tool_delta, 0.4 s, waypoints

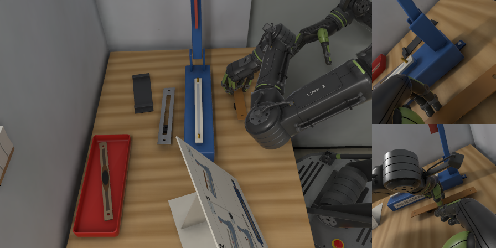R 331 707 809, -24 47 -85, -94 10 32, 96, tips 15 -12 123, 21 106 124, 4 106 125, -13 107 122, -28 104 102. L 126 810 798, -2 100 -7, 100 1 -2, 25, tips 15 -24 124, 23 -65 125, 6 -64 126, -9 -40 63, -21 -39 57. Base. Camera 839, -4 78 63, 100 5 0

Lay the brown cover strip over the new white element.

R500500500500500500500t500500500 L499500483500500500485t501487497i500504499m500508497r500500496l500499497 B500500500
